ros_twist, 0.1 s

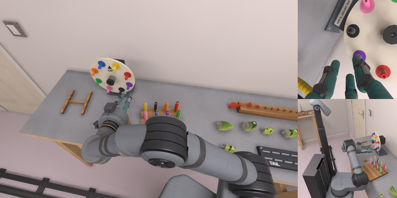R 297 526 130, 87 37 -33, -27 91 30, 29. Base. Camera 2 210 668, 51 33 -79, 55 -84 0

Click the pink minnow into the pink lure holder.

twist: {linear: {x: -0.023, y: -0.083, z: 0.037}, angular: {x: -0.37, y: 0.91, z: -0.04}}
gripper: {position: 0.029}
cmd_vel: {linear: {x: 0.000, y: 0.000}, angular: {z: 0.00}}
